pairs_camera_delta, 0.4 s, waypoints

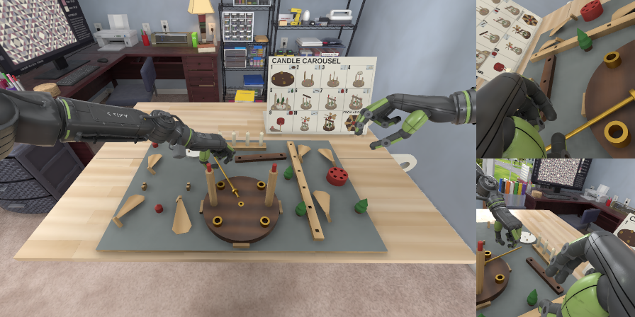R 285 -47 446, -55 64 54, -59 -75 29, 27, tips 15 26 124, 24 68 125, 7 68 126, -10 40 66, -22 39 59. L -51 24 638, 24 72 65, -88 44 -17, 7, tips 18 -31 107, 18 -63 108, 6 -44 74, -10 -40 66, -22 -40 59. Base. Head 0 42. Camera 502, 0 -74 -67

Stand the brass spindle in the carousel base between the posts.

R: position x=+0 y=+0 z=+0 grip=-1 thumb thumb_x=+0 thumb_y=+0 thumb_z=+0 index index_x=+0 index_y=+0 index_z=+0 middle middle_x=+0 middle_y=+0 middle_z=+0 ring ring_x=+0 ring_y=+0 ring_z=-1 little little_x=+0 little_y=+0 little_z=+0 | L: position x=+6 y=+26 z=+22 rotation rx=+0.4 ry=+0.0 rz=+0.1 grip=-1 thumb thumb_x=+1 thumb_y=+0 thumb_z=+0 index index_x=+0 index_y=+0 index_z=+0 middle middle_x=+0 middle_y=+0 middle_z=+0 ring ring_x=+0 ring_y=+0 ring_z=+0 little little_x=+0 little_y=+0 little_z=-1 | base forward=+0 left=+0 turn_left=+0.0
